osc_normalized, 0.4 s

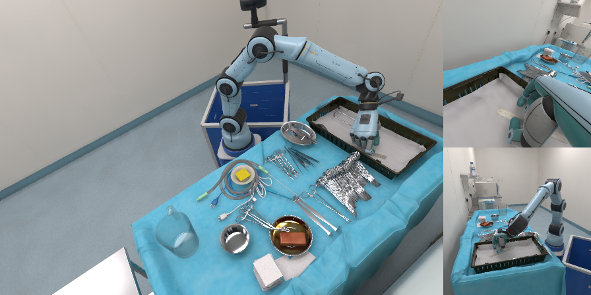R 486 632 28, 15 31 -94, 90 -43 0, 15, tips 20 33 128, 21 79 130, 7 52 88, -12 48 79, -25 46 71. Camera 1219 332 848, -63 -29 -71, -21 96 -21

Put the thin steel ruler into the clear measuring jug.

[0.059, 0.115, -0.091, 0.000, 0.000, 0.000, 0.73, 0.000, 0.000, 0.000, 0.000, 0.000, 0.000, 0.000, 0.000, 0.000, 0.000, 0.000, 0.000, 0.000, 0.000, 0.000]
